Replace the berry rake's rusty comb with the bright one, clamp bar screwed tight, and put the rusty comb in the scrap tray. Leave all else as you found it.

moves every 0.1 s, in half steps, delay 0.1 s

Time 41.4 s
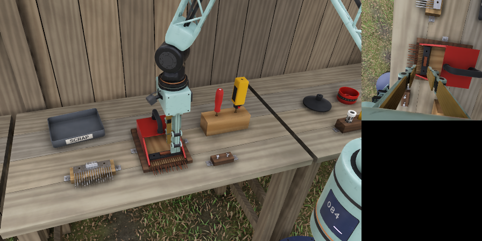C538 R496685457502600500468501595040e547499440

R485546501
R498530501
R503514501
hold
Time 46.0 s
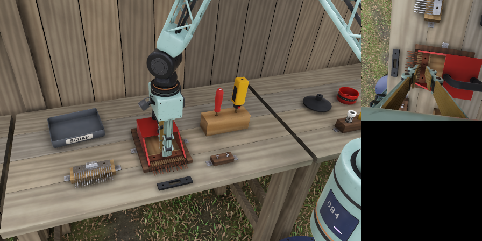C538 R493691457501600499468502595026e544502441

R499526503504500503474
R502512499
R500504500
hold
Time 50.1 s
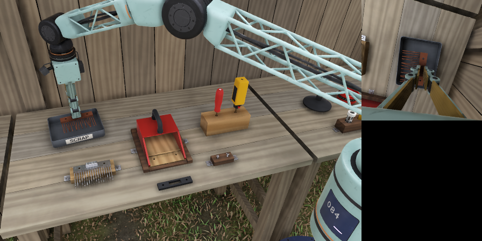C538 R401685500500600500457500590011e508569460

R500526500
R500536500
R500536500
R500532500
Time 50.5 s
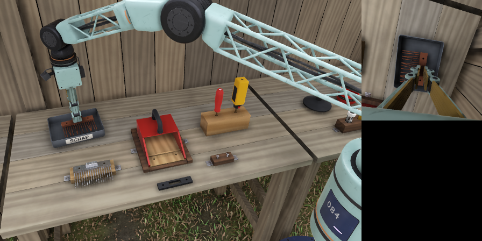C538 R401692500500600500457500590011e507573460

R500524500
R500514500
R500508500
hold
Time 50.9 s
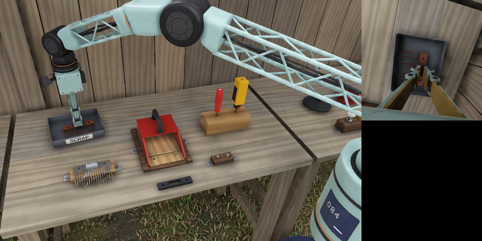C538 R402696500500600500457500590011e507575461

hold
hold
hold
R500502500
hold
hold
R500500500
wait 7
R500500500500500500513
hold
hold
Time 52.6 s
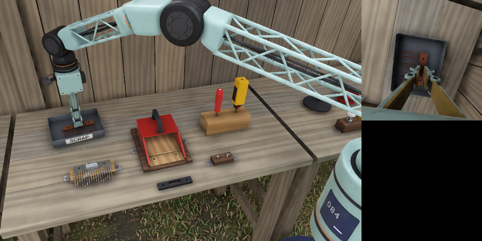C538 R401696500500600500457500590024e507575461

hold
R500496500
R500480500
R501462497
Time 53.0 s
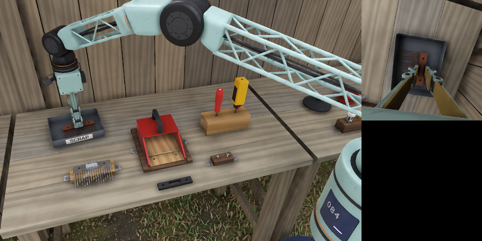C538 R401694500500600500457500590025e507574461

R505444488
R510438477
R524452447499502498500
R536476421499506498500
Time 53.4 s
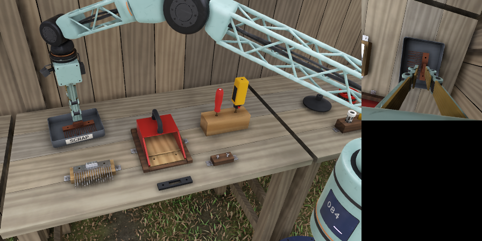C538 R404683494500600500458500591025e510560457

R542492406
R543492408499504498500
R543496408499506498500
R543496408499506498500
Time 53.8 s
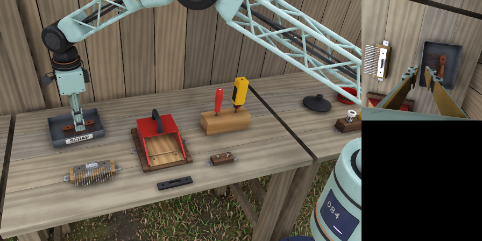C538 R414682473499600501462499592025e515542445

R543494405498506496500
R542496406498506496500
R543498408498504496500
R540498412496504497500
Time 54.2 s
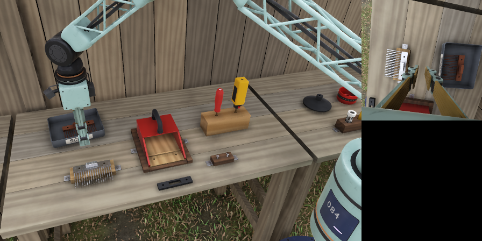C538 R423681453499600501465498594025e519529433

R533506424496504497500
R528518441498504496500
R517526467
R506526486
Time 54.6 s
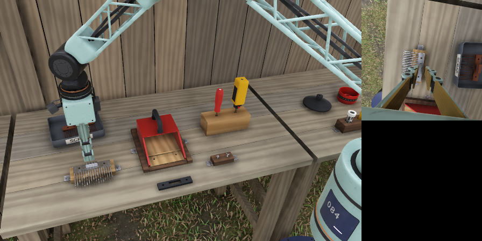C538 R429684439499600501468499595025e521526425

R499518498
R500510500
hold
hold
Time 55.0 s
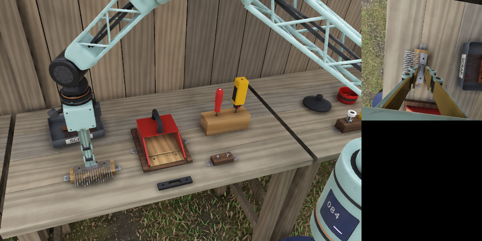C538 R429687439500600500468500595025e520527426

hold
hold
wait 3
R501512502
R501522502
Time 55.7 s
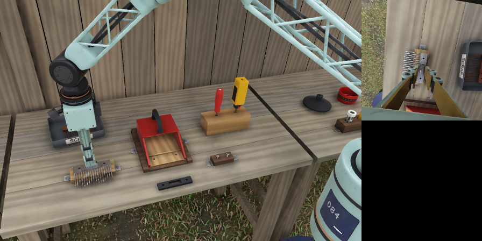C538 R429688439500600500468500595025e519528426

R501526502
R501518502500502500500
R501510502
hold
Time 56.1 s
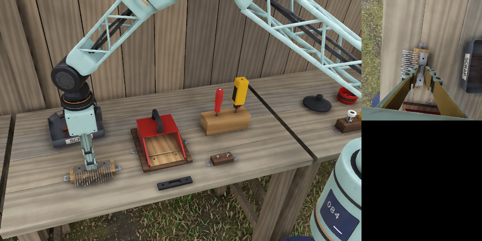C538 R430692440501600500469500595025e518530426

hold
R498498501500500500476
R500500500
R500502500
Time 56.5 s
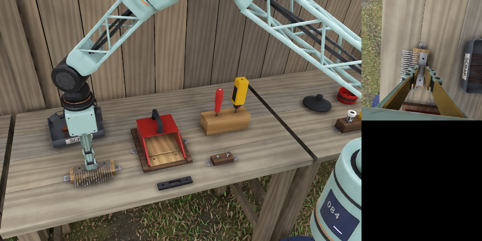C538 R430692440500600500469500595012e518530426

hold
hold
hold
R500482500
R503460501
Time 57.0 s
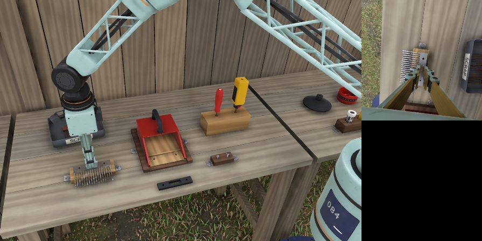C538 R430691440500600500469500595011e518530426

R518440504
R537442510
R568460519
R594484526
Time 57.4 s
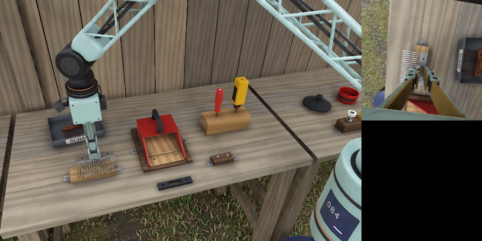C538 R438680442499600500469499595011e527518427

R605498529
R608500530
R607500528
R606500531
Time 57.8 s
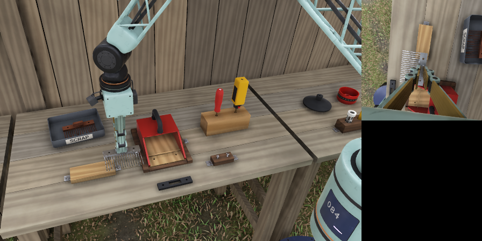C538 R461680448498600500469499595011e538506432

R606498531
R605500529
R597500526
R584504524
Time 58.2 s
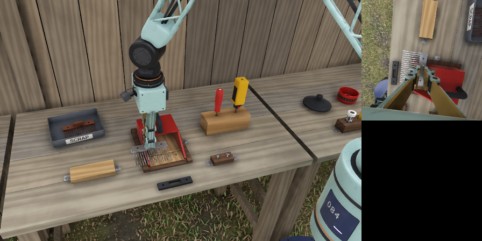C538 R484680455498600500469499595011e548497437

R556516516
R529526508
R511524503
R503514501
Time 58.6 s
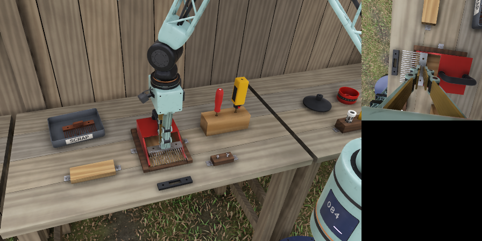C538 R492684457500600500469500595011e549497439

R498506501
hold
R500500500
hold
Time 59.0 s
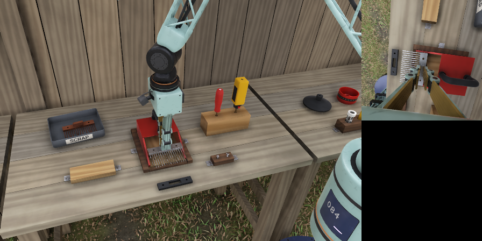C538 R492685457500600500469500595011e548498439

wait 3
R500500500
R500504500
R500506500
R500508500
R500508500
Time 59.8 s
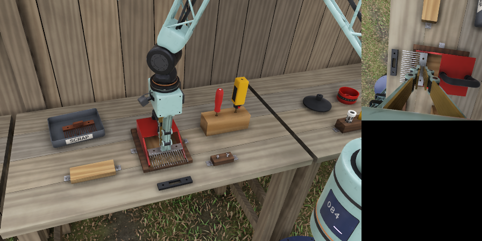C538 R492686457501600500469500595011e547499440

R498510501
R500510500
R500510500
R500510500
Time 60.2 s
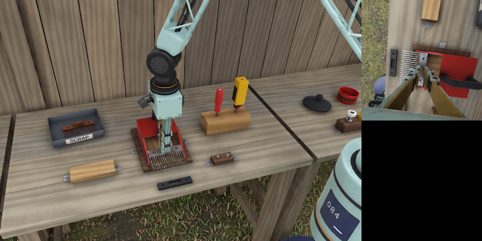C538 R492688457501600500469500595011e546500440

R500510500
R502510499
R502510499
R500510500
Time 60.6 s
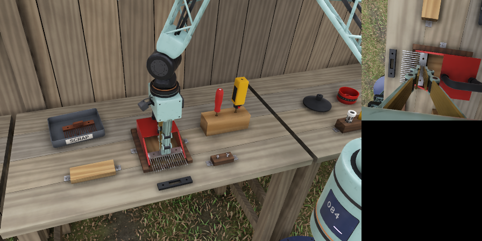C538 R492691457501600500469500595011e544502440

R498510501
R500510500
R500510500
R500508500
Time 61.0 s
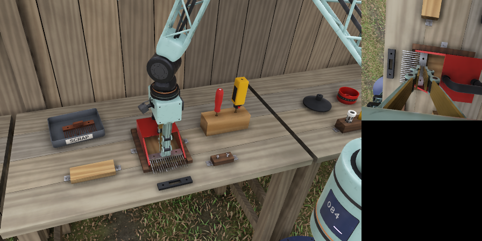C538 R492693457501600500469500595011e543503441

R500506500
hold
hold
hold
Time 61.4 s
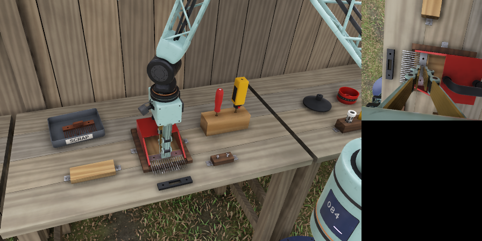C538 R492694457500600500469500595011e542504441

R500502500500500500513
hold
hold
hold
R502488499
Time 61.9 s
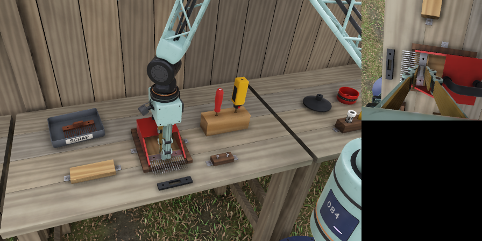C538 R492694457500600500469500595025e542504441

R503470496
R509460478500500500516
R517470446
R526484419
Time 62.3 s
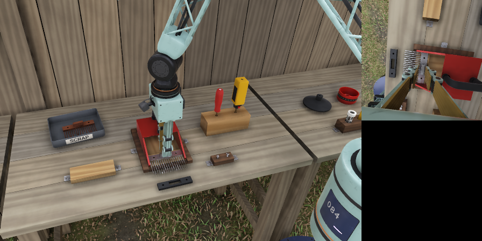C538 R494688453500600500469500595025e547498436

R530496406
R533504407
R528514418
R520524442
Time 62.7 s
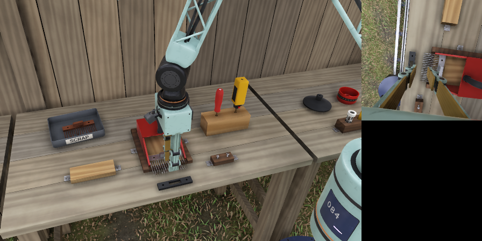C538 R500688434500600501469499595041e547495423

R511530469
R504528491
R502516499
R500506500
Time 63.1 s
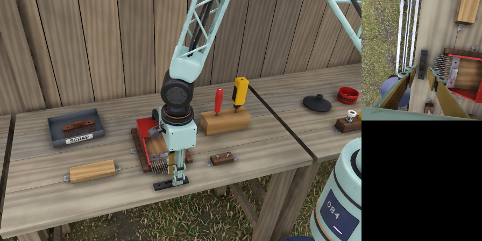C538 R502693428500600501469499595041e543498421

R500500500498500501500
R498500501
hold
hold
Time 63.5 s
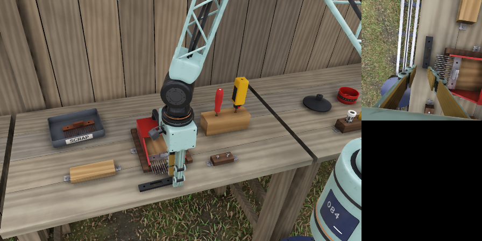C538 R502694428500600500469500595041e543499422

R517500494
R538500487
R558500481
R570500479500498500500
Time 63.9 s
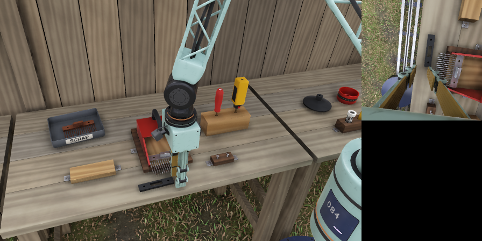C538 R508694426500600500469500595041e545497421

R574500478
R566500479
R550500483
R537500488
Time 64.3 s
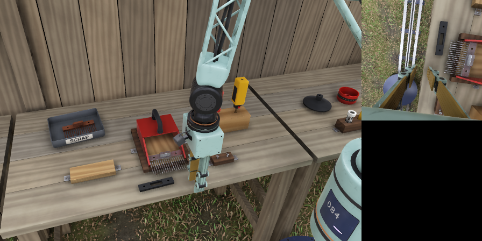C538 R523694421499600500468499595041e548493418

R520500494
R510502497
hold
R500500500
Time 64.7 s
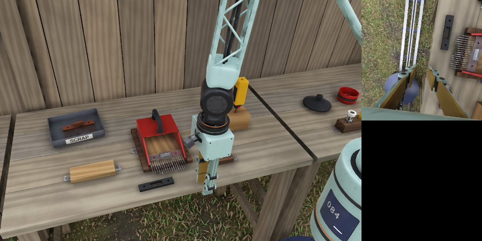C538 R527694420499600500468500595041e549493417

hold
hold
R484500490
R465500480
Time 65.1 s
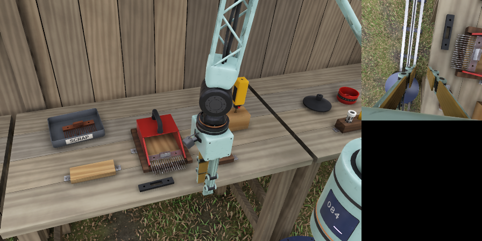C538 R526694420500600500468500595041e548493417

R447500467
R434500460
R431500459
R439500464
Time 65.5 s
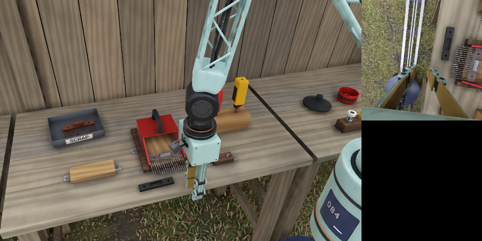C538 R514694412501600500468500595041e545496410

R454500472
R467502479
R481502490
R491500496
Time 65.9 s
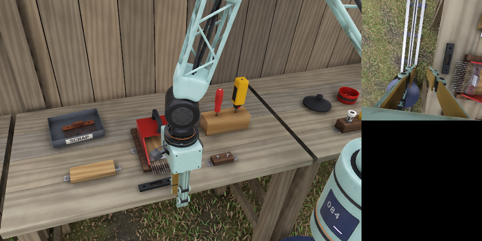C538 R504694407501600501468500595041e543498406

R499498498
hold
hold
hold
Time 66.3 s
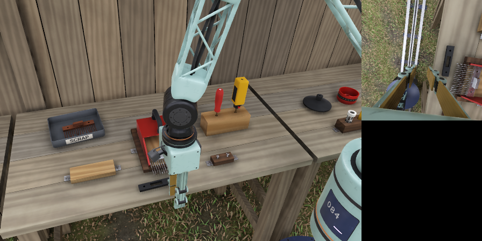C538 R504694406500600500468500595041e543498406

R485500488
R467500475
R450500460
R438500453
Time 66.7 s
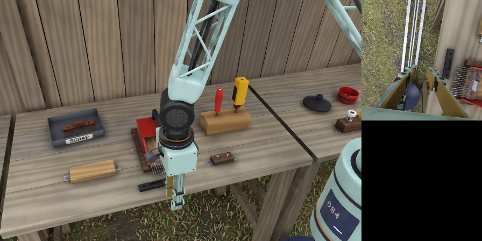C538 R499694403500600500468500595041e541499403

R430502446
R425502442
R431500445
R443500455
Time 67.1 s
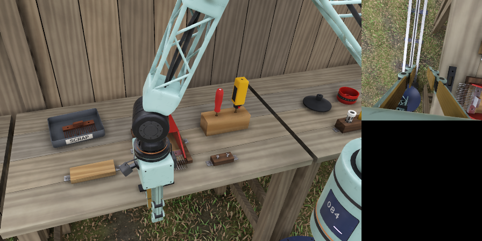C538 R484694391501600501468500595041e536505394

R456500467497502504500
R470500477
R485500488
R493500495
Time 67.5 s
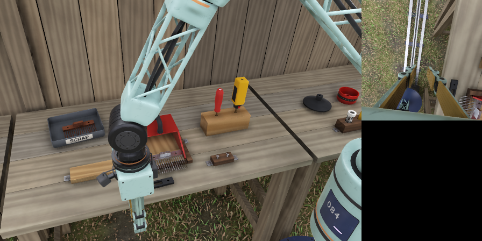C538 R475694384501600500469500595041e534508391

R497500499
hold
hold
hold
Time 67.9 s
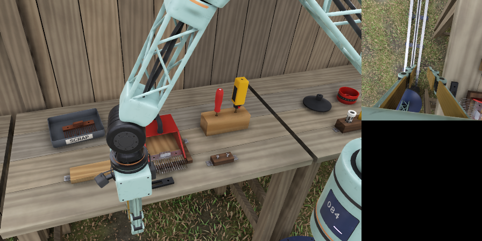C538 R474694384500600500469500595041e534508391

R503500496
R503500494
R503500494
R503500494
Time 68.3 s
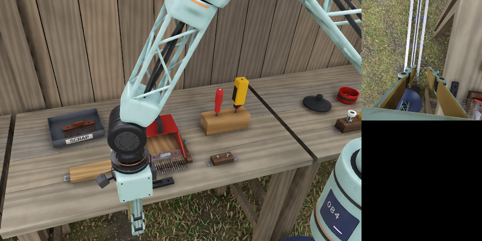C538 R475694383500600500469500595041e535507391

hold
hold
hold
R504500516500498500494
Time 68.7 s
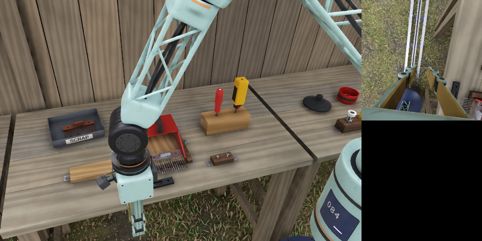C538 R475694382500600500469500595041e535507390

R509500536
R513500556
R517500568
R520500582
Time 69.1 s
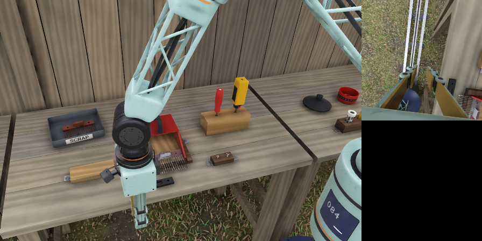C538 R478694391500600500468500595035e535506398

R522500590
R523500592502498499500
R521500588
R520500578
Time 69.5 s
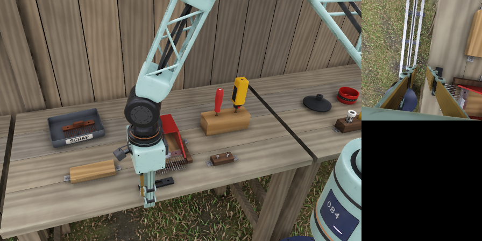C538 R482694411499600499467501594035e537504412

R517500563
R512500545
R508500532
R505502518
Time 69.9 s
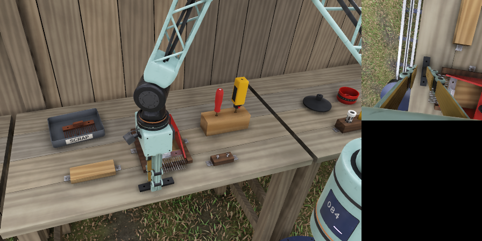C538 R486694423499600499467501594035e538503419

R502500508
hold
hold
hold
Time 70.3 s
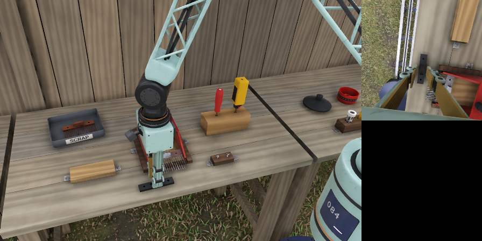C538 R486694425500600500467500594035e538503419

R501514502
R502524504500498500500
R501526502
R503518501500500500466
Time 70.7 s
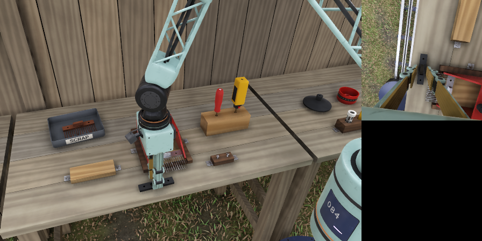C538 R486697426500600500466500594035e536506420

R501510502
R501506502
hold
hold
